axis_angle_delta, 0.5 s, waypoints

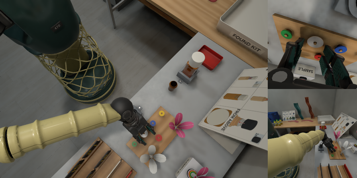R 850 -84 46, 53 0 -85, 1 100 1, 52. Camera 860 -122 784, -26 22 -94, 74 67 -5

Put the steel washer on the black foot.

position: 0.0 0.0 0.0; rotation: 0.64 -0.72 0.28 0.1; gripper: 3.1
